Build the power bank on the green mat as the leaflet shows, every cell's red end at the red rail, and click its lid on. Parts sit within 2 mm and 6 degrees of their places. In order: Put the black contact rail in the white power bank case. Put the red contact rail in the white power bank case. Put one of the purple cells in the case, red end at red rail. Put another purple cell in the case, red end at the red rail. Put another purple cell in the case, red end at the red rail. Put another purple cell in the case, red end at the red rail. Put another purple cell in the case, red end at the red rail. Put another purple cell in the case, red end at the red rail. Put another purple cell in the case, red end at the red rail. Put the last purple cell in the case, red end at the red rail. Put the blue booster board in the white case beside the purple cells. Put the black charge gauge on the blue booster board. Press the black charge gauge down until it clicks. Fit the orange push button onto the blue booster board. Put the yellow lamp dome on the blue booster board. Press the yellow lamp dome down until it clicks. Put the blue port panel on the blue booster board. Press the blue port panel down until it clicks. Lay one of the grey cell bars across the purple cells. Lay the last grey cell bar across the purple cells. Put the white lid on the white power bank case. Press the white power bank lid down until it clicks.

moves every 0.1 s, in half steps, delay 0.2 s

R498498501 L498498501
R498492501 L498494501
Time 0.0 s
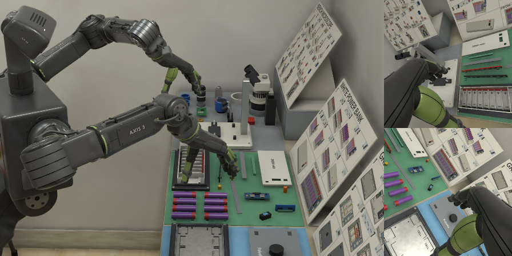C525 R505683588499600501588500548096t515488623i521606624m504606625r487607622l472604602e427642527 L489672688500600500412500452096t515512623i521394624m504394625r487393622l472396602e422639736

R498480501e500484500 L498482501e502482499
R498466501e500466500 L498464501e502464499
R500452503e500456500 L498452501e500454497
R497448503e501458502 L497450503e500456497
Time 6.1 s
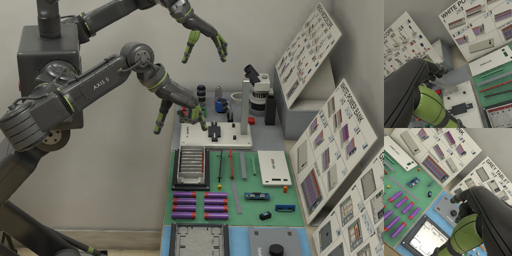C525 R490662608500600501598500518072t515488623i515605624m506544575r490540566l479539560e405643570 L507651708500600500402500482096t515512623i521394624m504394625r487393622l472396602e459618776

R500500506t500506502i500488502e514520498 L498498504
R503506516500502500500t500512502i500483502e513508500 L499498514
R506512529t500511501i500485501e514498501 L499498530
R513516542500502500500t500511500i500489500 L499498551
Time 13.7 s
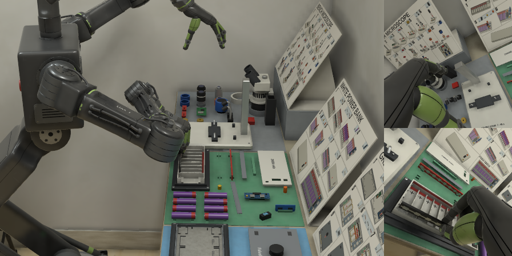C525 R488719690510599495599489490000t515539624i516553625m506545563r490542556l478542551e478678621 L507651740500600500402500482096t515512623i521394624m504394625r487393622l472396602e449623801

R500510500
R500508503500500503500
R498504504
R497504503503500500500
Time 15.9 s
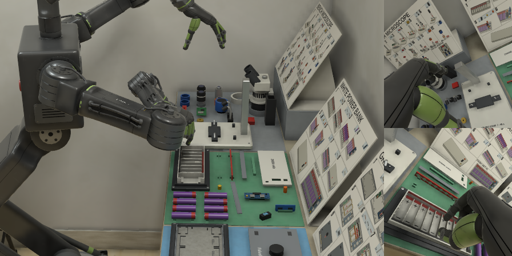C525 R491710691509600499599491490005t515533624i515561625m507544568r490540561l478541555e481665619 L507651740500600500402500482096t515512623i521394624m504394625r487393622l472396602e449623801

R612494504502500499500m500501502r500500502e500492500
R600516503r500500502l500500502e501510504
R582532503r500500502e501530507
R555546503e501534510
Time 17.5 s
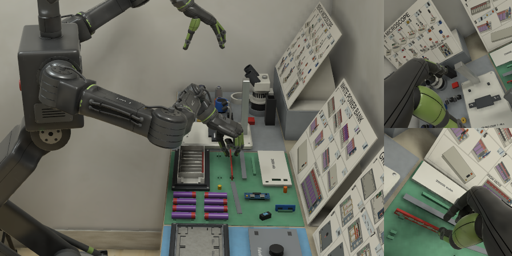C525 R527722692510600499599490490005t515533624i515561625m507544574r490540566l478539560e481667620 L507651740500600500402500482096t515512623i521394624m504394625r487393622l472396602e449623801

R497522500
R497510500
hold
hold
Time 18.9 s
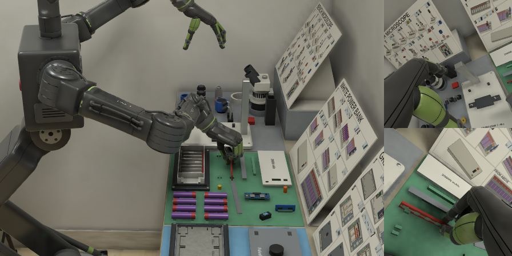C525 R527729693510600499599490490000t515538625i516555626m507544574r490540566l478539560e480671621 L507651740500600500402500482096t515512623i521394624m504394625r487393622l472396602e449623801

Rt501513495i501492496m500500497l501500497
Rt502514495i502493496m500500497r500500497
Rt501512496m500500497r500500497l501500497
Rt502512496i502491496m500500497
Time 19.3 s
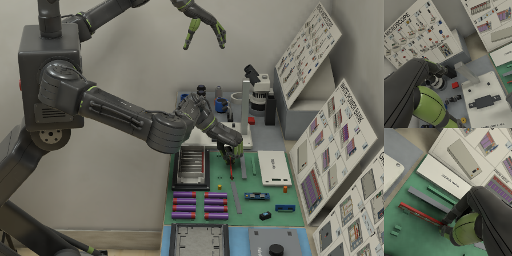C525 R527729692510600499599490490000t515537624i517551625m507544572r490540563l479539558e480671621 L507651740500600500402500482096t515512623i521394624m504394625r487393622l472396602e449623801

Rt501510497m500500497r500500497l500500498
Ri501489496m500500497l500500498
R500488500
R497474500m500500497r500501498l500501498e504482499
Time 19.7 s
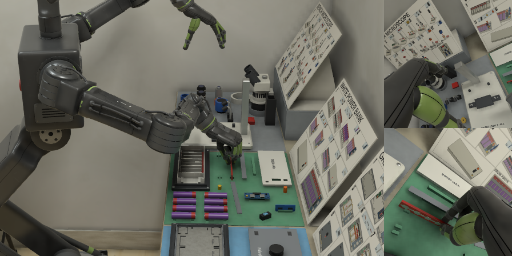C525 R527729692510600499599490490000t516540624i517554626m507544568r490540560l479539555e480671621 L507651740500600500402500482096t515512623i521394624m504394625r487393622l472396602e449623801

R489456499
R475442498
R454446495497500500500m500501498r500501499l500501499
R433466492494500500500
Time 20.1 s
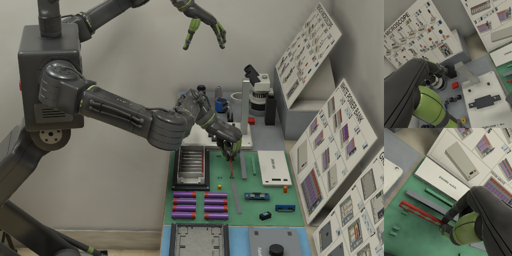C525 R527726692510600499599490490000t515540624i517554626m507544565r490540558l479540553e480668620 L507651740500600500402500482096t515512623i521394624m504394625r487393622l472396602e449623801

R424486494496500501500e499496496
R429498495496500501500r499501499l500501499
R445506495
R462516496
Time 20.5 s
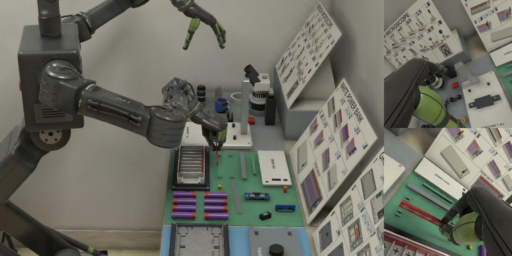C525 R513716691510599497599490491000t515540624i517554626m507545563r490541557l478541552e480666618 L507651740500600500402500482096t515512623i521394624m504394625r487393622l472396602e449623801

R477516498498500501500
R490508501
hold
hold
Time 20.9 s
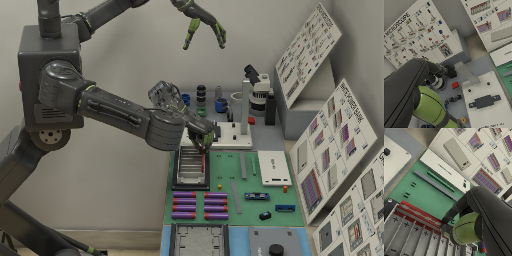C525 R505719690510599495599490491000t515540624i517554626m507545562r490542556l478542551e479668617 L507651740500600500402500482096t515512623i521394624m504394625r487393622l472396602e449623801

hold
R499502498
R497506500497500500500
R497506503
R500504506
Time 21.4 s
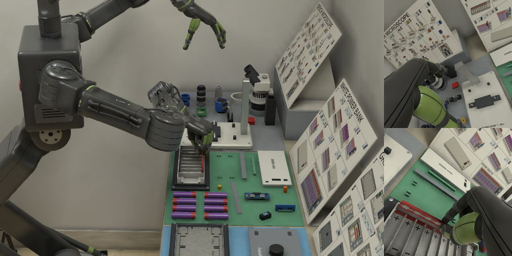C525 R505720690510599495599490491000t515540624i517554626m507545562r490542556l478542551e480668618 L507651740500600500402500482096t515512623i521394624m504394625r487393622l472396602e449623801

R500504503503500500500
R500506500504500499500
R500504497507500499500t503509497r500501500
R500504497
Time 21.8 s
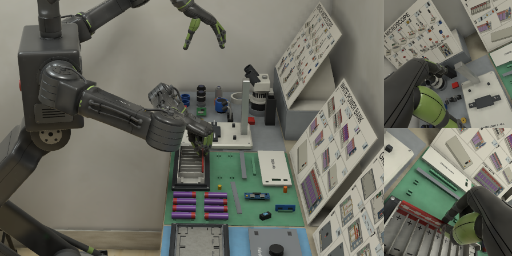C525 R505721690509599495599490491000t515540624i517554626m507545562r490542556l478542551e480669618 L507651740500600500402500482096t515512623i521394624m504394625r487393622l472396602e449623801

R500502500504500499500
R500502500502500499500
hold
R497500500
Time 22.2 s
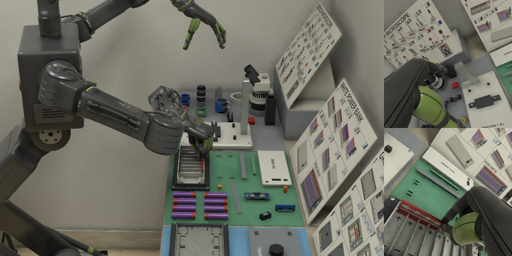C525 R505723690510600499599490491000t516539624i517554626m507545562r490543556l478542551e479670616 L507651740500600500402500482096t515512623i521394624m504394625r487393622l472396602e449623801

hold
hold
Rt501507498i501492497
Rt500502499i500497499
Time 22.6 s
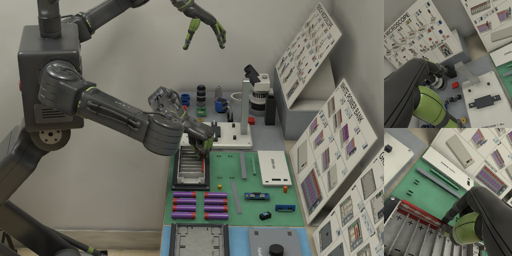C525 R505723690510599499599490491000t516539624i517554626m507545562r490543556l478542551e478670616 L507651740500600500402500482096t515512623i521394624m504394625r487393622l472396602e449623801

Rt500499500i500501500
R499494498500498500500t500497500i500503500
R496482490500492500500t501495500i500505500e496482483
R492470478500484500500t500490500i499511499m500499505r500498504l501498504e487470461
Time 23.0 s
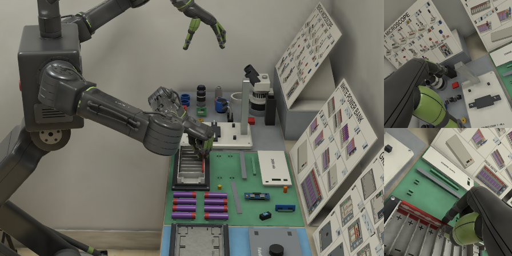C525 R505723690510599499599490491000t515538624i516555626m507545562r490543556l478542551e478670616 L507651740500600500402500482096t515512623i521394624m504394625r487393622l472396602e449623801

R486474459500468503500t500493500i499509500m500499504r500499504l500499503
R484484445501452504500i499505500m500499507r500498507l501498506
R482490439501442504500l500499503
R480494440500438503500m499501504r500499505l500500503
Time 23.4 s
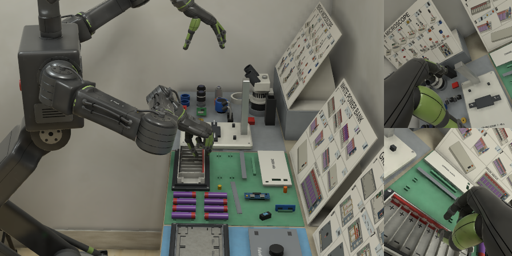C525 R504719685509600500599491504009t515530624i516564625m507544566r490541559l478540554e475665607 L507651740500600500402500482096t515512623i521394624m504394625r487393622l472396602e449623801

R480496443498436504500m499500502r500500502l500500502
R483498446498436504500m500500502r500500502l501499502
R485498449498440504500m500500502l501499502
R486496454500444503500m500500502
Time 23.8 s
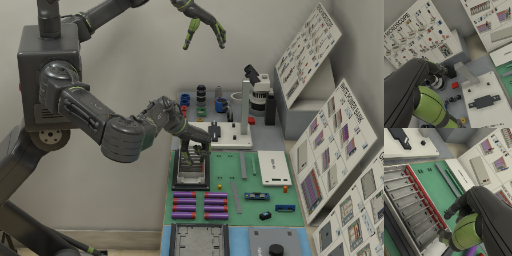C525 R499718671505600502585494553010t515529624i515565625m506544571r490540565l478540558e456659586 L507651739500600500402500482096t515512623i521394624m504394625r487393622l472396602e449623801

R485498455500444503500m500500502
R485500455497444503500
R485502452497444503500
R482504449497442503500
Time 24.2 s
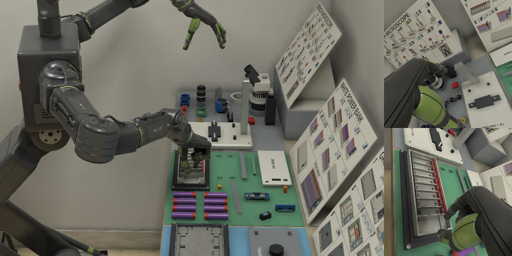C525 R496718661502600503555496583010t515529624i515565625m506544574r490540566l479539559e443655577 L507651739500600501402500482096t515512623i521394624m504394625r487393622l472396602e449623801

R481510450498444501500
R482518458498450501500
R485524468497462500500
R491528484497476500500
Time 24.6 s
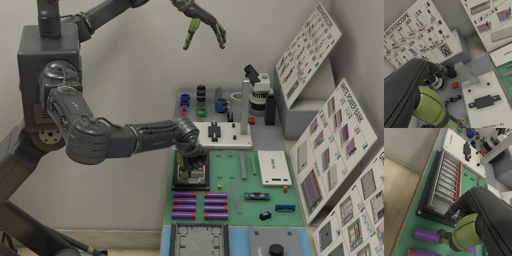C525 R493720649500600502518498598010t515529624i515565625m506544574r490540566l479539559e438654575 L507651739500600501402500482096t515512623i521394624m504394625r487393622l472396602e449623801

R495522494497486500500
R497510500
hold
R498498501
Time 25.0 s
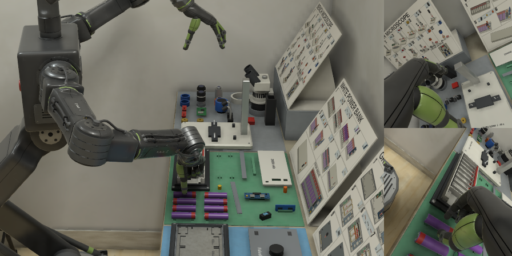C525 R492725646500600501502499600010t515529624i515565625m506544574r490540566l479539559e439656576 L507651739500600501402500482096t515512623i521394624m504394625r487393622l472396602e449623801

hold
hold
hold
R497498503
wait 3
R500510506
R499520508e511500504
R498522507e512498505
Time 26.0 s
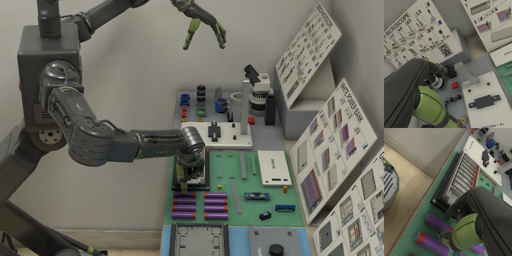C525 R492726646500600500501500600010t515529624i515565625m506544574r490540566l479539559e440656576 L507651739500600501402500482096t515512623i521394624m504394625r487393622l472396602e449623801

R498516504
R498508501
R497502500
hold
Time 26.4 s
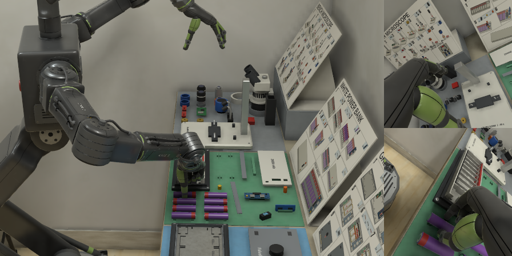C525 R492730647500600500501500600010t515529624i515565625m506544574r490540566l479539559e442656577 L507651739500600501402500482096t515512623i521394624m504394625r487393622l472396602e449623801

Rt499500500
Rt499504500i500495500
Rt500504500
Rt500499500i500495500
Rt500499500i501494500
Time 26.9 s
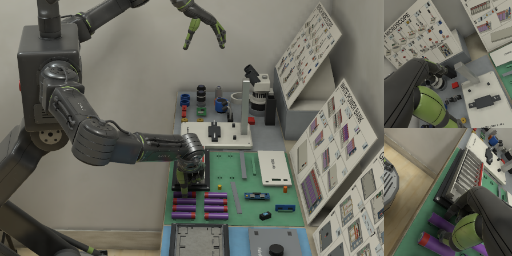C525 R492731647500600501501499600010t515529624i515564626m506544574r490540566l479539559e442656577 L507651739500600501402500482096t515512623i521394624m504394625r487393622l472396602e449623801

Ri501494500
R498500501i501493500
Rt501505499i501495498
Rt501510497i501492496m500500498r500500498l500501498
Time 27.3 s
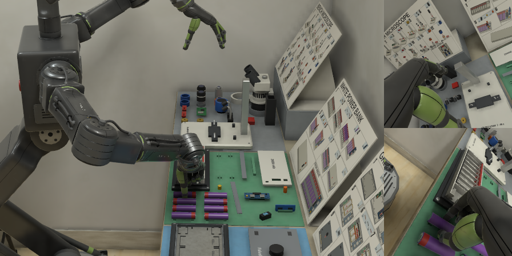C525 R492730647500600501501499600008t515528625i516560626m506544574r490540566l479539559e442656577 L507651740500600501402500482096t515512623i521394624m504394625r487393622l472396602e449623801

Rt502514496i502489495m500500497r500500497l501500497
Rt501513497m500500497l501500497
Rt501511497i502488496m500500497r500500497l501500498
Rm500500497r500500497l501500498
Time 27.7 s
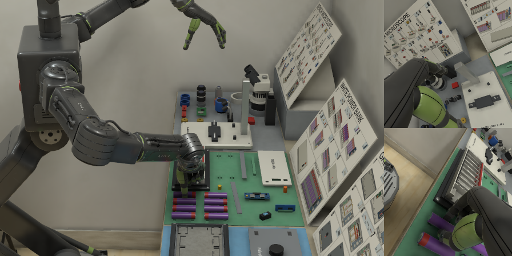C525 R492731647500600501501499600006t515530624i516558625m506544572r490540564l479539558e442656577 L507651739500600501402500482096t515512623i521394624m504394625r487393622l472396602e449623801

Rm500500497l500500498
R498496501m500500497r500500497l500500498
R498480501
R500462506m500500497r500501497l500501498
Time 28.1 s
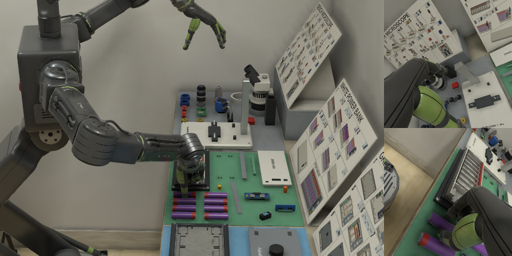C525 R492731647500600500501500600006t515530624i516558625m507544569r490540561l479539555e442656577 L507651739500600501402500482096t515512623i521394624m504394625r487393622l472396602e449623801

R500444521504500499500
R500438543509500498500m500500497r500501498l500501498
R505448573512500495500
R507466600515498493500
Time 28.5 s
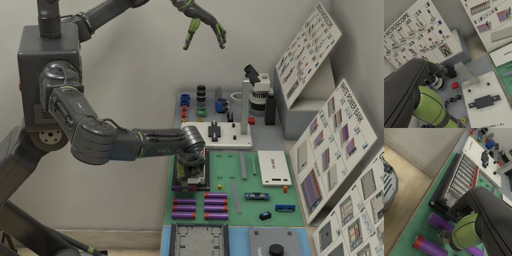C525 R492724649500600502501498600006t515530624i516558625m507544565r490541558l479540553e441655576 L507651739500600501402500482096t515512623i521394624m504394625r487393622l472396602e449623801

R509484614518498493500m500501499r500501499l500501499
R507494618520498493500e564508540 L498498501
R507498618522498492500e565512547
R507498615521500490500r499502499e560516548
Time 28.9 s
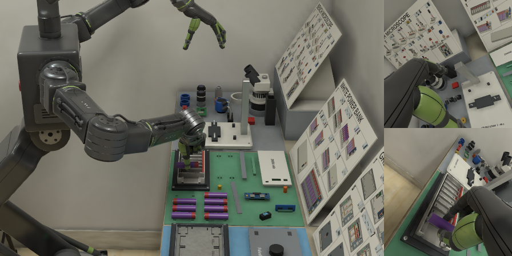C525 R494716668504599512500488599006t515530624i516558625m507545563r490541557l478541551e450656581 L507651740500600501402500482096t515512623i521394624m504394625r487393622l472396602e449623801

R505500607519500491500e556514549
R504502597516500494500e552514551
R506504580513500494500e543512547
R502510564510500496500
